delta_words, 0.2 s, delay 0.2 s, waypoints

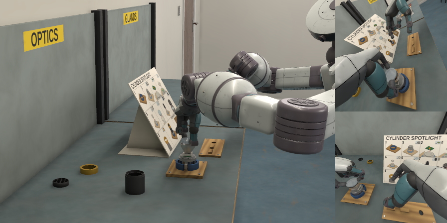R 133 457 1931, -17 84 -52, -95 -1 31, 48, tips 21 11 153, 21 104 155, 8 55 93. L 67 502 1739, -3 100 6, 33 7 -94, 27, tips 25 -26 133, 25 -91 135, 9 -56 79. Base. Camera 600, 0 22 97, 100 -1 0

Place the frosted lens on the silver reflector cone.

R right 0 open 1t500500500i500500500m500500500 L down 6 tipleft 1 close 15t501496499i500505499m500500500 B501499500
